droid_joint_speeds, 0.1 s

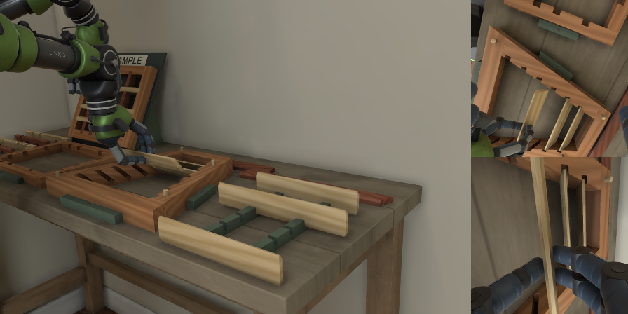R joints -7 -29 108 -1 -77 20, 351 -222 91, 65 -15 -75, 73 -17 66, 3, tips 0 -11 144, 12 9 147, -12 9 147. L joints -51 1 110 -31 -85 -132, 393 -70 247, 0 0 -100, 100 3 0, 126, tips 0 75 145, 12 -74 147, -12 -74 147. Torso joints 842. Base. Camera -451 -883 356, 85 45 -27, 45 -89 -5

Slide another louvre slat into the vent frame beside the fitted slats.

[0.02, -0.03, 0.00, -0.03, 0.09, -0.06, 1.00, 0.000, 0.000, 0.000, 0.000, 0.000, 0.000, 0.000, 0.000, 0.000, -0.01, 0.00, 0.00, 0.00, 0.00, 0.00, 0.00, 0.000, 0.000, 0.000, 0.000, 0.000, 0.000, 0.000, 0.000, 0.000, 0.000, 0.000, 0.000, 0.00]
